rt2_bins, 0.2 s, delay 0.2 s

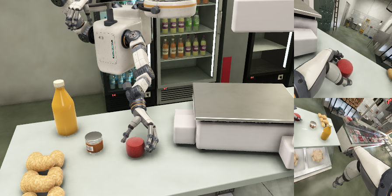R 320 55 349, 0 0 -100, 100 0 0, 96, tips 15 -12 123, 21 106 124, 4 106 125, -13 107 122, -28 104 102. L 648 568 43, 83 2 -55, 3 -100 -1, 83, tips 15 2 124, 21 -96 126, 4 -96 126, -13 -95 122, -28 -95 107. Camera 1287 1037 603, -75 -49 -44, -53 85 -4

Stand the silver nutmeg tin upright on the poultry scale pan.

0 128 128 128 128 128 128 0 128 128 128 128 128 128 128 128 128 128 128 128 128 128 128 109 110 143 127 124 121 0 128 128 128 128 128 128 128 128 128 128 125 128 128 128 128
